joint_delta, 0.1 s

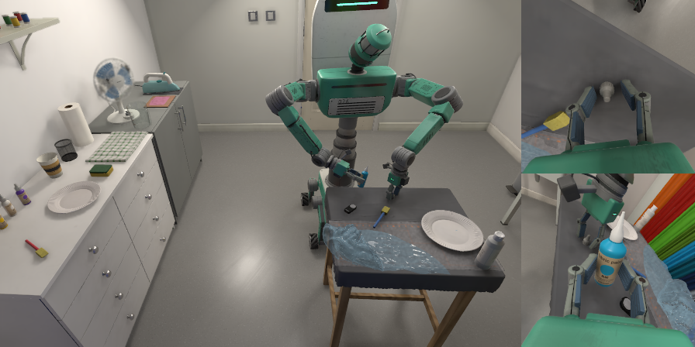R joints 112 25 30 113 -61 38 145, 539 -64 97, 50 81 -29, 86 -42 29, 33. L joints 104 8 51 77 115 59 89, 567 83 16, 0 0 -100, -54 84 0, 41. Torso joints 218. Base. Camera 1677 -527 1009, -80 -1 -60, 3 100 -4

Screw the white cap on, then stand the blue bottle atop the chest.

R500500500500500500500467 L497499499499498497501500 B500500500
